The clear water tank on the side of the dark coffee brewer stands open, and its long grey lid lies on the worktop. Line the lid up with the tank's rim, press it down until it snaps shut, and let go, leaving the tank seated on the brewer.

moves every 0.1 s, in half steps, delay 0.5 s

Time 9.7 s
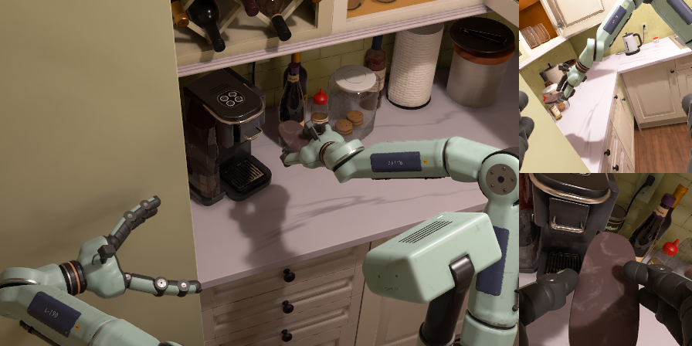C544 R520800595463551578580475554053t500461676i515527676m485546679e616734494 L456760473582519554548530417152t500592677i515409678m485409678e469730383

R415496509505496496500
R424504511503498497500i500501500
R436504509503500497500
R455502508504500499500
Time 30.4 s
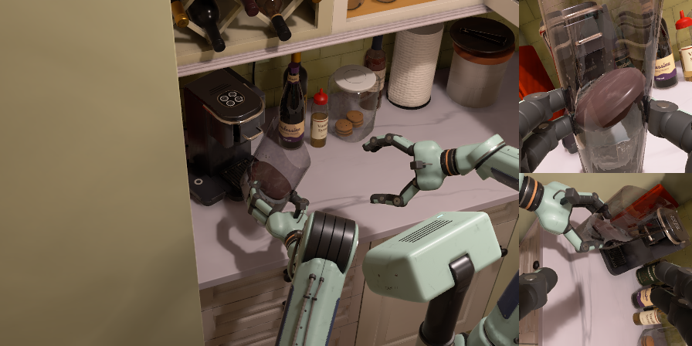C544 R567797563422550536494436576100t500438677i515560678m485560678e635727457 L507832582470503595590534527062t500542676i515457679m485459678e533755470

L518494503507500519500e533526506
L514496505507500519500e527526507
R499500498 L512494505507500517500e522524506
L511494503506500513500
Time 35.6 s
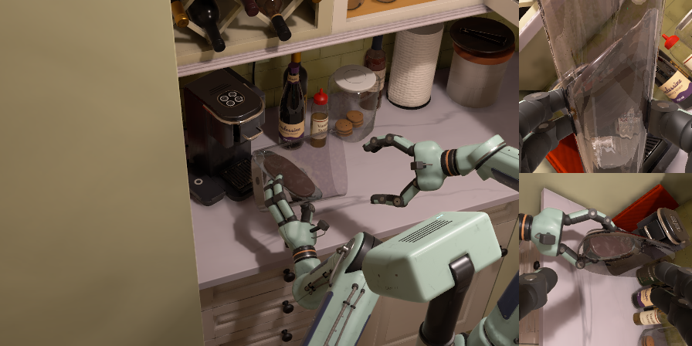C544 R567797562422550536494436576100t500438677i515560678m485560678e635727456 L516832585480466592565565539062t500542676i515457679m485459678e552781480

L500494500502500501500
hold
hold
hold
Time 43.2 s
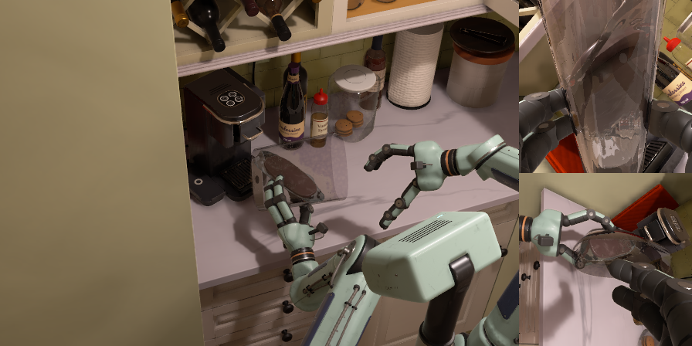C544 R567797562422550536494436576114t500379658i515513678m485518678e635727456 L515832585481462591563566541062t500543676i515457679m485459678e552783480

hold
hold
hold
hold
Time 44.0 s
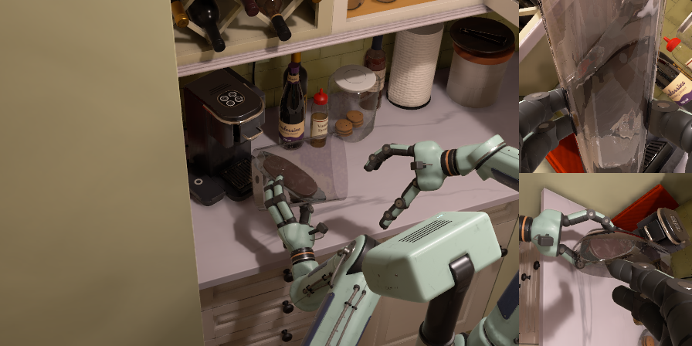C544 R567797562422550536494436576114t500379658i515513678m485518678e635727456 L515832585481462591563566541062t500543676i515457679m485459678e552783480

hold
hold
hold
hold
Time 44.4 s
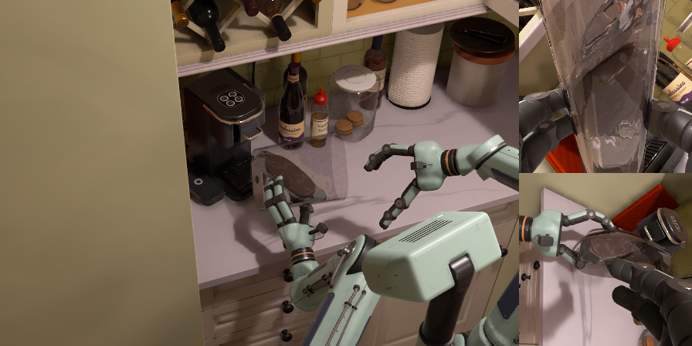C544 R567797562422550536494436576114t500379658i515513678m485518678e635727456 L515832585481462591563566541062t500543676i515457679m485459678e552783480

hold
hold
hold
hold
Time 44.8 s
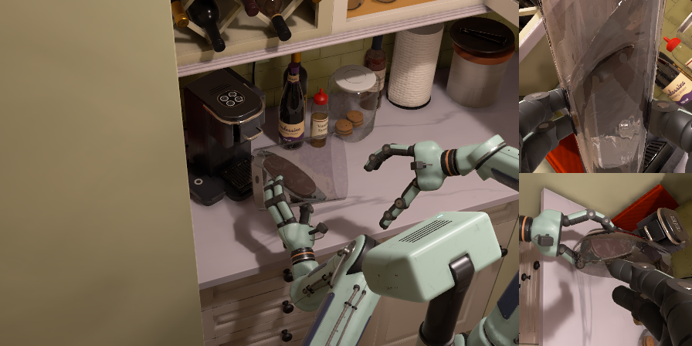C544 R567797562422550536494436576114t500379658i515513678m485518678e635727456 L515832585481462591563566541062t500543676i515457679m485459678e552783480

hold
hold
hold
Rt500504504i500500501m500500501
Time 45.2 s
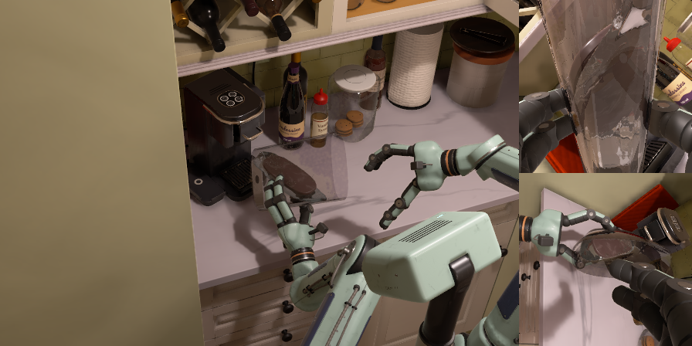C544 R567797562422550536494436576114t500379658i515513678m485518678e635727456 L515832585481462591563566541062t500543676i515457679m485459678e552783480

Rt500538524i500495502m500497504
Rt500582532i500499508m500502509
Rt500619517i500499509m500494509
Rt500630478i500499506m500493505
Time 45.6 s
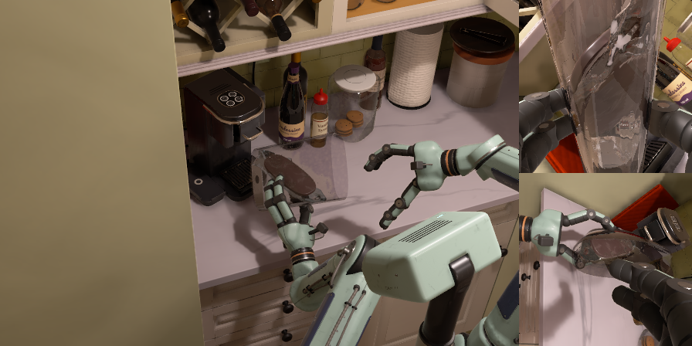C544 R567797562422550536494436576114t500379658i515513678m485518678e635727456 L515832585481462591563566541062t500543676i515457679m485459678e552783480

Rt500590470i500498502m500492501
Rm500494500
Rt500528483i500496500m500489498
Rt500522485i500493500m500488499
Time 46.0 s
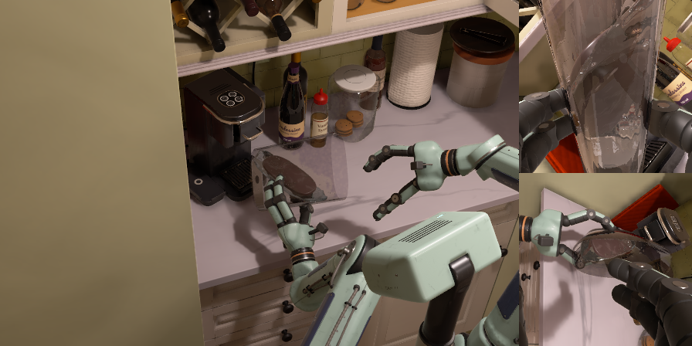C544 R567797562422550536494436576059t500435687i515513685m485520685e635727456 L515832585481462591563566541062t500543676i515457679m485459678e552783480

Rt500520486i500492500
Rt500520485i500494500m500487499
Ri500490499m500492499
Rt500523482m500492499
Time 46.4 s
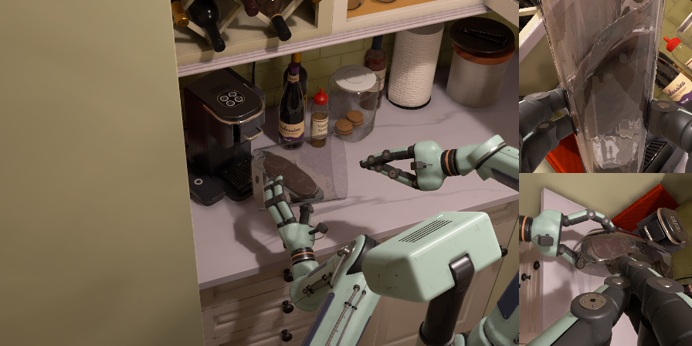C544 R567797562422550536494436576000t500521677i515525691m485525691e635727456 L515832585481462591563566541062t500543676i515457679m485459678e552783480

Rt500524481i500492499
Rm500493499
Rt500524481i500493499
Rt500525480i500494499
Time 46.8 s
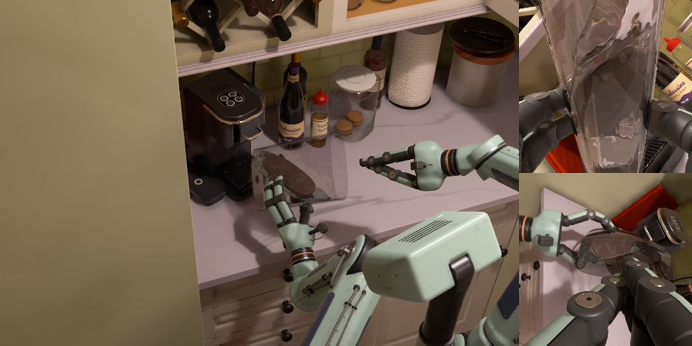C544 R567797562422550536494436576000t500519678i515526692m485525691e635727456 L515832585481462591563566541062t500543676i515457679m485459678e552783480

Rt500524480m500494499
Rt500525479i500496500
Rt500523480i500497500m500495499
Rt500526477i500497500
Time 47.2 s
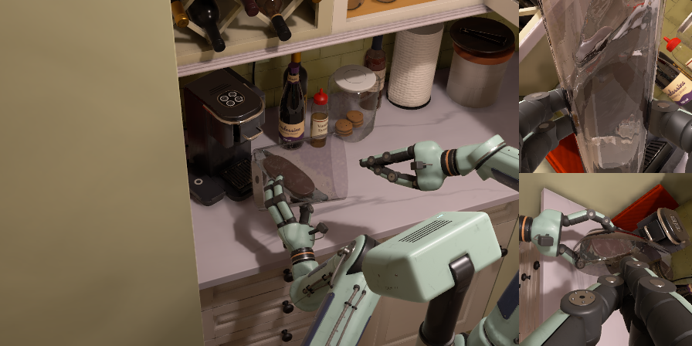C544 R567797562422550536494436576000t500518677i515525691m485525691e635727456 L515832585481462591563566541062t500543676i515457679m485459678e552783480

Rt500523479
Rt500523479i500494499
Rt500526476
Rt500527477m500496500
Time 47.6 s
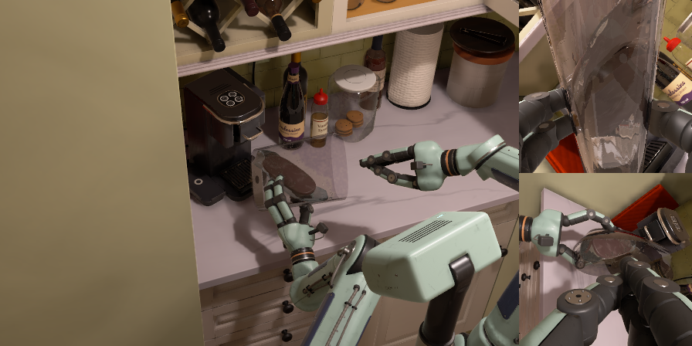C544 R567797562422550536494436576000t500518676i515525691m485525691e635727456 L515832585481462591563566541062t500543676i515457679m485459678e552783480

Rt500526478i500496500
Rt500527477
Rt500526478
hold
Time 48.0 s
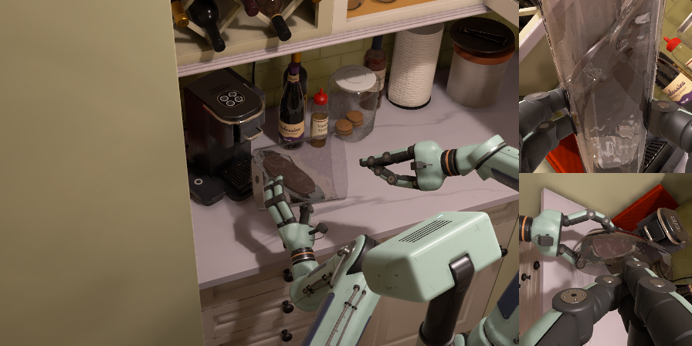C544 R567797562422550536494436576000t500517675i515525691m485524691e635727456 L515832585481462591563566541062t500543676i515457679m485459678e552783480

hold
hold
Ri500495499
hold
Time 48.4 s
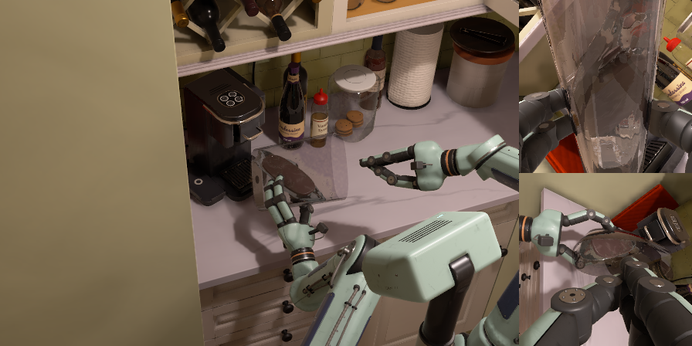C544 R567797562422550536494436576000t500519674i515526692m485525691e635727456 L515832585481462591563566541062t500543676i515457679m485459678e552783480

Ri500497500
hold
Ri500498500
Rt500524479
